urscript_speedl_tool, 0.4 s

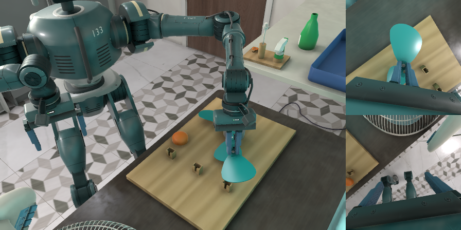R -322 558 589, 0 100 0, -91 0 -42, 110. L 149 651 616, 1 96 -27, -100 0 -3, 12. Base. Camera 779, -3 64 77, 100 4 0

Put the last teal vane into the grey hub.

speedl(in_tool([0.000, 0.000, 0.000, 0.00, 0.00, 0.00]), a=5) # right
rq_move(0) # right
speedl(in_tool([-0.132, -0.077, -0.036, 0.37, 0.03, -1.36]), a=5) # left
rq_move(255) # left
set_base([0.000, 0.000, 0.000])
